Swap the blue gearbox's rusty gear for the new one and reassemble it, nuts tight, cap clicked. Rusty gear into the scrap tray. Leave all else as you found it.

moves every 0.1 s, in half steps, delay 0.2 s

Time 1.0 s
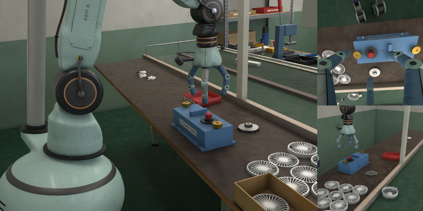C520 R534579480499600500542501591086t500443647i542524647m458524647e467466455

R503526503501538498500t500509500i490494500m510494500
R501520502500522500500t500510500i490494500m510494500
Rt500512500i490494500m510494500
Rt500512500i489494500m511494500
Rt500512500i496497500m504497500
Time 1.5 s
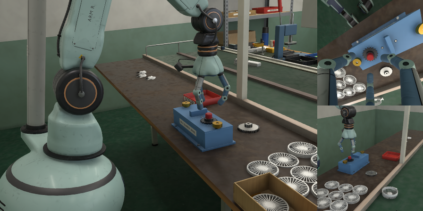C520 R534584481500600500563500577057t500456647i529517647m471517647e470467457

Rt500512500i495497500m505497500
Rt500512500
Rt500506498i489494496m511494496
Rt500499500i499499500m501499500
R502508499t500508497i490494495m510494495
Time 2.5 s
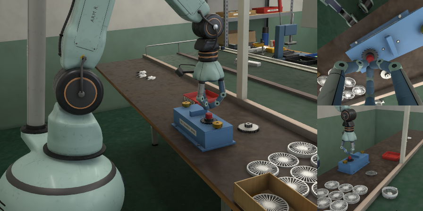C520 R535592481500600500563500578022t500478645i516509645m484509645e474469458

R500514500
hold
hold
Rt500505500i496498500m504498500
hold
Rt500505500
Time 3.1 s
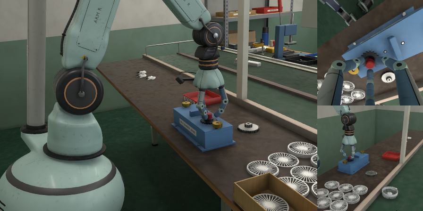C520 R535594481500600500563500578030t500477647i520512647m480512647e476470459

Rt500505500i496497500m504497500
Rt500505500i496497500m504497500
Rt500499500i496497500m504497500
Rt500502499i499499499m501499499
R500502500t500516492i482490489m518490489
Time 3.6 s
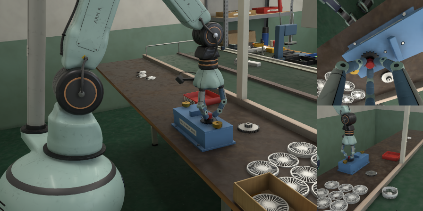C520 R535594481500600500563500578019t500482647i515509647m485509647e476470459

Rt500529483i468482475m531482475
Rt500535476i461478464m538478464
Rt500533477
Ri464477465
hold
Rt500527482i469479473m532481473
R500498500t500524486i473482479m528483479
R500494500
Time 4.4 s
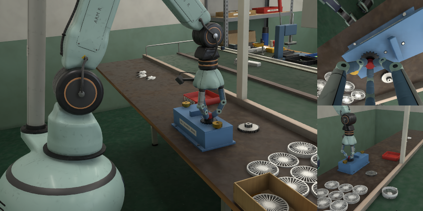C520 R535594481500600500563500578015t500484646i513509646m487508646e476470459

R500490500
R500486500t500525485i471480476m530482476
R500486500t500528482i468479472m533480472
R500494500
hold
Ri468479472
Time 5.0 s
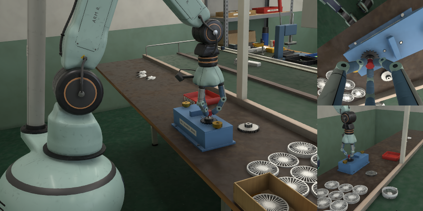C520 R535592481500600500563500578015t500484646i513508646m487508646e475469459

hold
Rt500526484i471480475m530482475
R500496500t500522488i475482481m525484481
R501492498500504500500t500519490i479484485m522486485
R511486489500514500500t500517491i481486487m519488487
R524482473500528500500t500515492i483488489m517489489
R543492453500554500500t500514493i484489490m515490491
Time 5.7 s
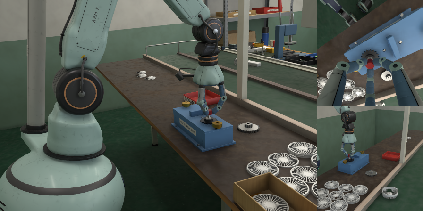C520 R535591480500600500565500576015t500484646i514508646m487508646e474469458

R557504436500574500500i485489491m514490492
R565514428500586500500
R563520428500584500500t500515493i484489490m516490490
R552536440499566498500
R541554453498550499500t500514493i485489490m515490490
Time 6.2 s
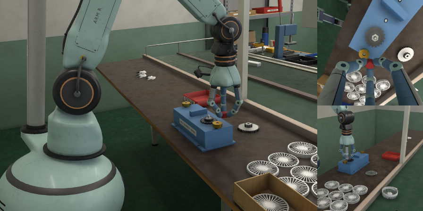C520 R550591463499600501598501518016t500483646i514508646m487508646e484473456

R530574467498538499500
R522582475499528498500i486489491m514490492
R513572486499516498500
R507552494499506498500
R501534498
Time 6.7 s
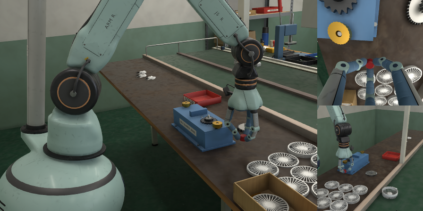C520 R558610454500600500599500485016t500483647i514507646m487507646e499482454

R500520500500500500500
R498510501
hold
hold
Rt500510495i490493494m510493494
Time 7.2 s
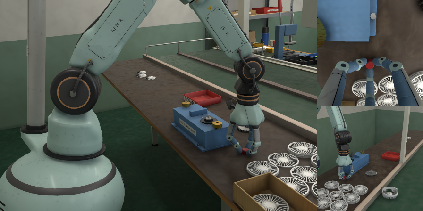C520 R558615454500600500599500484016t500483646i514507646m487508646e503485455

R500500500t500503499i497498499m503498499
R500494500t500499500i501501500m499501500
R500488500t500497500i503501500m497502500
R500480500t500495500i505502500m495503500
R500472500t500492500i507504500m492504500
R500452500t500494500m494503500
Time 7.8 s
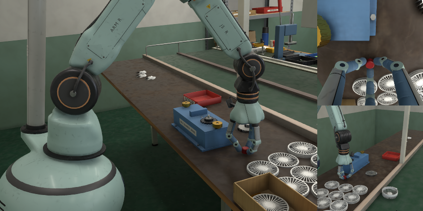C520 R558612454500600500599500484025t500479647i518509646m483510646e501484454

R500434500500502500500t500496500i504504500m495503500
R493432506500508500500t500488500i512508500m488507500
R487438514500516500500t500488500
R475446530500530500500i509505500
R464456541500544500500
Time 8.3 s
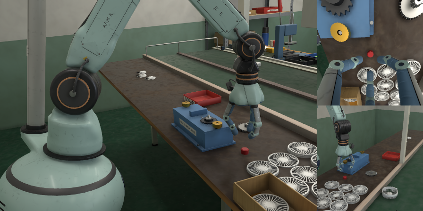C520 R557597455500600500598500478051t500466647i529517647m471517646e491476454

R454468552501562502500
R450476558501576502500
R445478563500582500500
R443480564500582500500
R448486558501578502500
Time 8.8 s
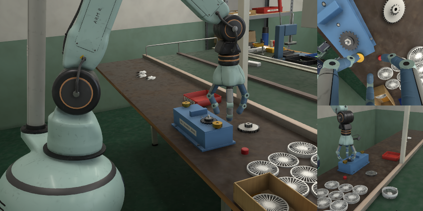C520 R544588470501600500568499427060t500462647i533519647m468519646e477470456

R459496547502568501500
R473510530502540501500
R486520516501514502500
R495516505
hold
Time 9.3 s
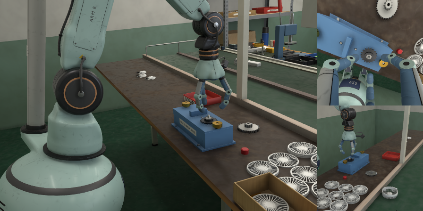C520 R535589481500600500527500404060t500462647i533519647m467519646e472468458

R500500500
hold
R500504500
R500522500
R500540500
R500542500
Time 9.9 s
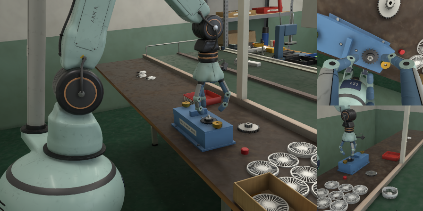C520 R534591481500600500527500404060t500462647i533519647m467519646e474469458

R500532500t500506500i496498500m504498500
R500518500
Ri496498500m504498500
Rt500506500i496497500m504498500
Rt500506500i496497500m504498500
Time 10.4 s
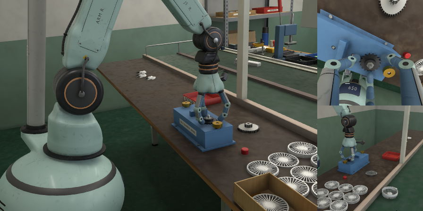C520 R534598481500600500527500404051t500467647i530517647m471517646e479471460

Rt500501500i496497500m504498500
Rt500503499i497499499m502499500
Rt500507497i493496497m506496498
hold
R500500500t500507498i493496498m507496498
R500500500i493496498m507496498
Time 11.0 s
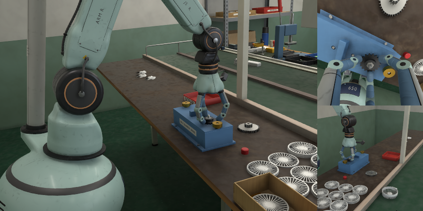C520 R535597481500600500527500404039t500474645i525514645m475514646e478471460

R500498500t500505499i492496498m508496498
R500496500t500506498i491495497m509495497
R500490500t500507497i490495496m510494496
R500484500t500508497i488494495m511494495
R500476500t500509497m512493495
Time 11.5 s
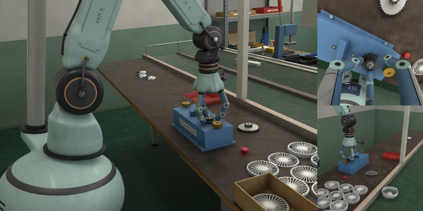C520 R535596481500600500527500404039t500474646i525514646m476514646e478471460

R502468499
R510464497500504500500i487494495
R523470494500510500500
R546486487500520500500
R569506481500528500500
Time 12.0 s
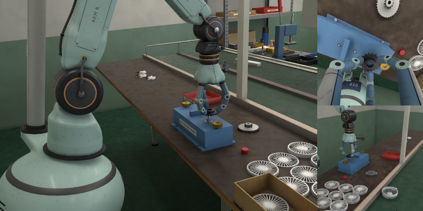C520 R537589480500600500524500403039t500474646i525513646m476514646e474469458

R587524478500534500500
R595534476500538500500
R593544476499538498500
R587552476499536498500
R573564480499530498500
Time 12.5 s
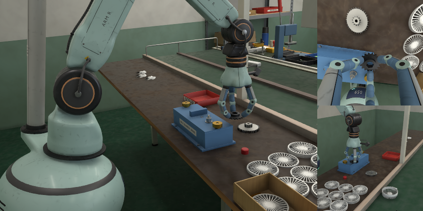C520 R562597473499600500489500401039t500474646i525513646m476514646e492479460

R558572486499524498500
R535564492499516498500
R515550496
R504534499
R500522500
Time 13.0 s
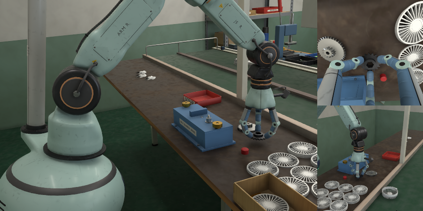C520 R573613470499600500474500403039t500474646i525513646m476514646e508491461

R500510500
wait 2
R500500500
Rt500504498i492496497m507496497
Rt500495500i501501499m498501499
Rt500489501i507505501m493504501
Rt500488501i508506501m491505501
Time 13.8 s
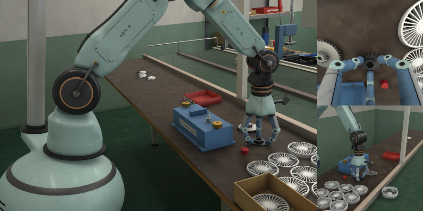C520 R573615470500600500474500403039t500474646i525513646m476514646e509493461

hold
Rt500497500i503502500m497502500
hold
R500498500
R500486500
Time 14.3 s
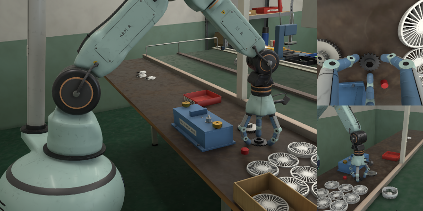C520 R573615470500600500474500403059t500462647i532519647m468519647e509493461

R498472501t500506500i495497500m505497500
R492454500500506500500t500501500i498499500m502499500
R481440499500512500500t500505499i493496499m507496499
R466432497500520500500t500505500i496498500m504497500
R451432495500530500500t500505500i496498500
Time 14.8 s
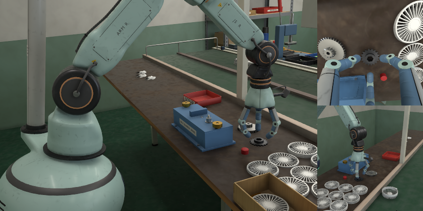C520 R570603470500600500468500405050t500466646i528516646m472516646e504487460

R434442494500540500500t500504501i497498501m503498501
R422452495501548502500t500502500i499499500m501500500
R415462495501554502500t500504499i494497498m506497498
R417468494499556502500t500501500i499500500m501500500
R428478495499550502500t500504499i495497499m506497499
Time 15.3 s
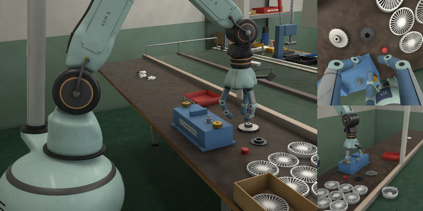C520 R550589469501600500431501427038t500473646i523513646m477513646e484473457

R445490497501540502500t500508498i491495497m509495497
R464506498501524502500t500499500i501500500m499500500
R483518499t500498501i503502501
R494516500m494503502
hold
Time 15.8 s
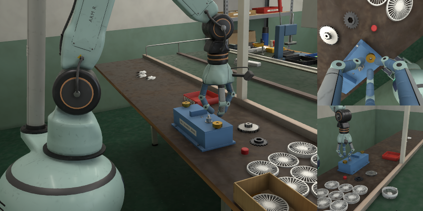C520 R539590468500600500416500446034t500474646i522512646m479512646e475469456

hold
hold
R500518500500516500500
R500536500500530500500
R500538500500524500500
R500528500t500505500i497498500m504498500
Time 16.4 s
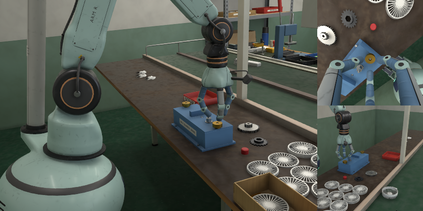C520 R539594468500600500410500456037t500473646i523513646m477513646e478470456

R499516498
Rt500505500i497498500
R500500500t500505500i496498500m504498500
Rt500499500m504498500
Ri496498500m504498500
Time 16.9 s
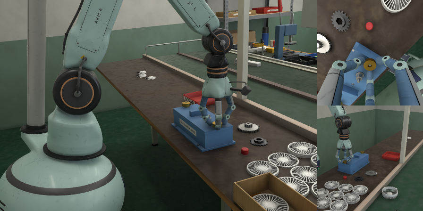C520 R539598468500600500409500459029t500478647i520512646m481511646e480471457

Rt500499499i496498500m499500500
Rt500506498i496498498m504497498
Rt500512496i489494494m512493494
hold
Rt500511495i488493493m514493493
Rt500511495i487492493m514492493
hold
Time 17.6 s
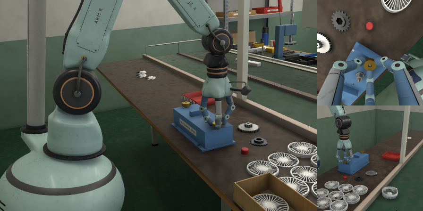C520 R539598468500600500409500459023t500480646i517510646m483509646e480471457

hold
R500500500500452500500
R500500500500402500500
R500498500500384500500t500512495i486491492m516493492
R500498500500382500500t500514494i484490491m518492491
R500500500500382500500t500515493i483489490m520491489
R500500500500380500500t500516493i482488489m521491488
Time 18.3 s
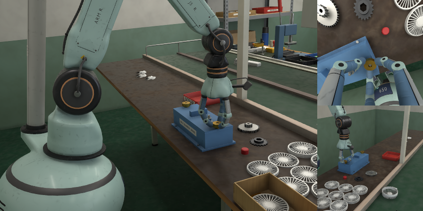C520 R539598468500600500476500403023t500480646i516510646m483509646e480471457

R500498500500382500500t500515493
R500498500500382500500
R500498500500382500500
R500498500500382500500
R500500500500382500500
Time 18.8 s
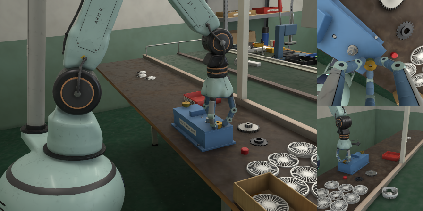C520 R539598468500600500568500427023t500481646i516511646m483509646e480471457

R500498500500382500500
R500498500500382500500
R500500500500382500500
R500498500500382500500
R500498500500380500500
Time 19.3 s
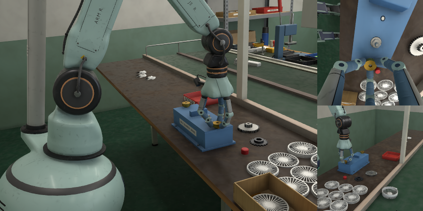C520 R539598468500600500596500528023t500481646i516510646m483509646e480471457

R500500500500382500500m521492489
R500498500500384500500
R500498500500384500500
R500500500500382500500
R498498501500382500500
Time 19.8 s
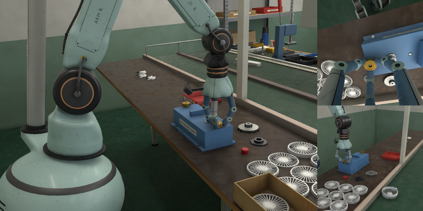C520 R539598468500600500506500600023t500481646i517510646m484510646e480471457

R498498501500382500500
R498500501500382500500
R498498501500382500500t500511495i486491492m516494492
R498498501500382500500t500504499i495497498m506498498
R498500501500398500500t500499500i501501500m499501500
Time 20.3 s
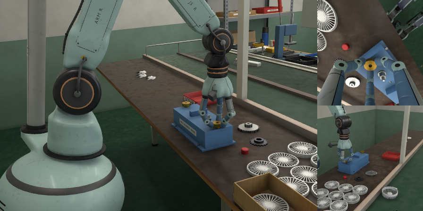C520 R539597468500600500419500559023t500480646i517510646m484510646e480471457

R499500498500480500500t500497500i503501500m497502500
R499500498500568500500t500497500i503502500m497502500
R500500500500610500500i502501500
R500500500500620500500t500499500m498501500
R500500500498620501500t500499500i501500500
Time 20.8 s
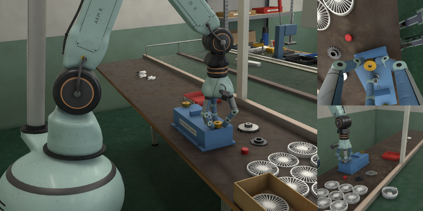C520 R539597468500600500430500571031t500477646i520512646m480512646e480471457

R500500500498618501500t500498500i502500500
R501500502500616500500m499501500
R500500500500618500500
R500500500500618500500m499500500
R500500500500618500500
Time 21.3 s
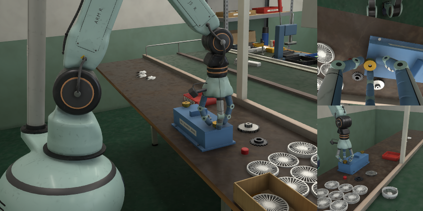C520 R539597468500600500532500595034t500475646i522512646m479513646e480471457

R500500500500618500500
R500500500500618500500
R500500500500618500500
R500500500500618500500
R500500500500618500500
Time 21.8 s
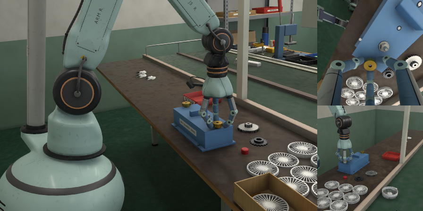C520 R539597468500600500599500514034t500475646i522512646m478512646e480471457

R500500500500618500500
R500500500500618500500
R500500500500618500500
R500500500500618500500
R500500500500618500500
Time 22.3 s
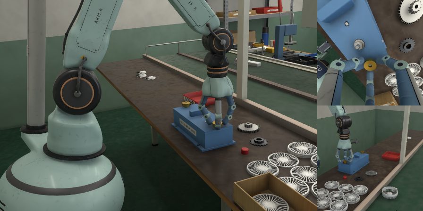C520 R539597468500600500556500417034t500475646i522512646m478512646e480471457

R500500500499618498500
R500500500499618498500
R500498500500618500500
R500498500500618500500t500505500i496498500m504498500
R500500500500618500500
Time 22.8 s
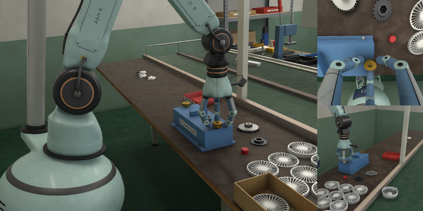C520 R539597468500600500451500413034t500475646i522512646m478512646e480471457

R500500500500610500500m504498500
R500500500500568500500t500505500i496498500m504498500
R500500500500524500500t500500499i496498500m504498500
Rt500503499i497499499m503498499
Rt500509496i489494495m510493495
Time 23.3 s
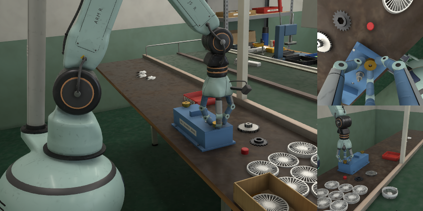C520 R539597468500600500409500459026t500479647i518510647m482511647e480471457

R500502500500492500500t500515494i483491491m516490491
R500500500500452500500i483491490m517490490
R500500500500408500500
R500500500500386500500t500515493i483490490m518490489
R500500500500382500500t500516492i482489489m520490488
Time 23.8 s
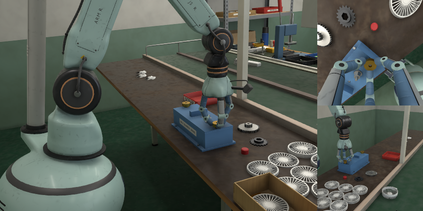C520 R539597468500600500436500423023t500480646i516510646m483509646e480471457

R500500500500382500500
R499498498500382500500m520491489
R499498498500382500500t500515493
R499500498500382500500
R500500500500382500500
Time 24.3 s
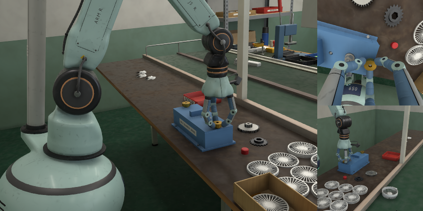C520 R539597468500600500541500409023t500481646i516510646m483509646e480471457

R500498500500384500500
R500498500500382500500i483488490
R502500499500382500500
R502500499500382500500
R500498500500382500500
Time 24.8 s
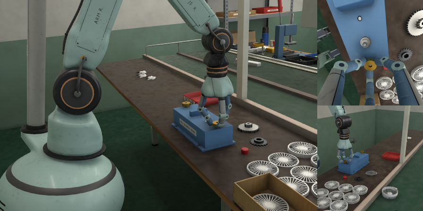C520 R539597468500600500600500496023t500480646i517510646m483509646e480471457

R500498500500382500500
R502500499500382500500
R500500500500382500500
R500498500500382500500i483488489m520492489
R500498500500382500500
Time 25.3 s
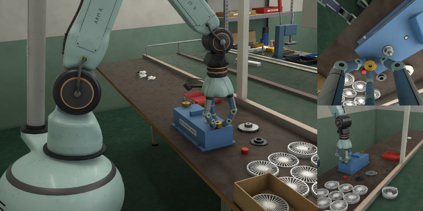C520 R539597468500600500557500582023t500481646i517510646m483509646e480471457

R500500500500380500500
R501500502500382500500
R501498502500382500500
R500498500500382500500
R498500501500382500500t500512495i486492493m515492493
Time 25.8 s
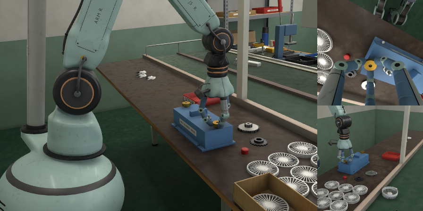C520 R539597468500600500453500588023t500481646i518509646m484510646e480471457

R498500501500382500500t500504499i495497498m505497498
R498498501500398500500t500499500i501501500m499500500
R500500500500480500500t500497500i503501500m498502500
R500500500500568500500t500496500i503501500m497502500
R500500500500610500500
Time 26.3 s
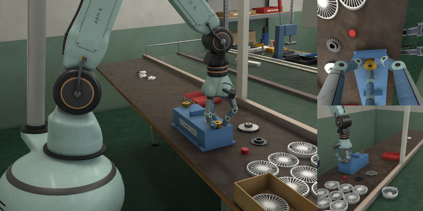C520 R539597468500600500406500535028t500478647i520510646m482511646e480471457

R500500500500618500500t500499500i501501500
R500500500500618500500t500499500i501501500m499501500
R500500500500618500500i501502500m499501500
R500500500500618500500m498501500
R500500500500618500500
